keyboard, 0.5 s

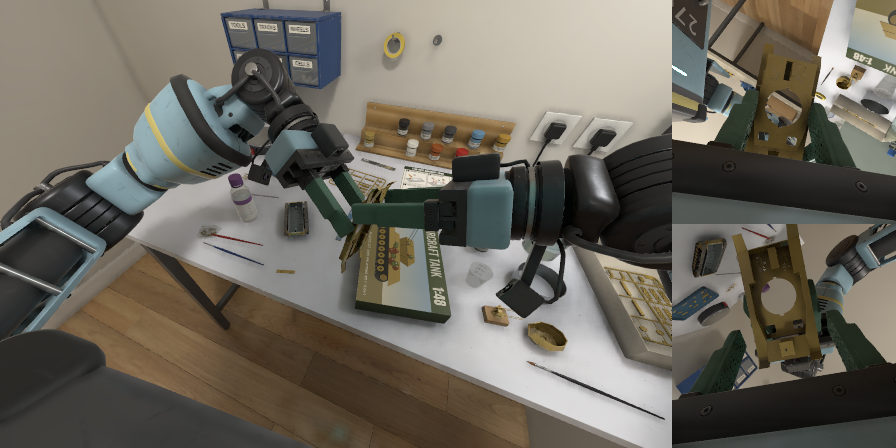R 53 184 207, -83 37 41, -54 -38 -75, 78. L 24 213 212, 55 52 -65, 53 39 75, 48. Base. Head 16 46. Camera 429, 0 72 69, 100 0 0

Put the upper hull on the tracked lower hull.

R> d36 r17 s18 L> x5
